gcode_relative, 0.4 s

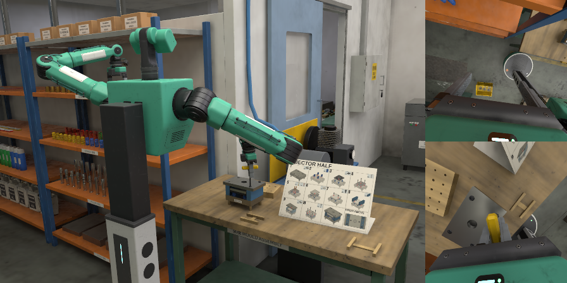R 492 -233 198, 4 -5 -100, -73 -68 0, 15. L 301 504 642, 0 0 -100, 0 -100 0, 110. Base. Camera -1069 -1122 773, 79 57 -22, 58 -82 -4

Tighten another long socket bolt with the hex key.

T1 G91 G1 X-3.7 Y-1.1 Z-0.2 A0.3 B0.2 C-48.3 S0.0
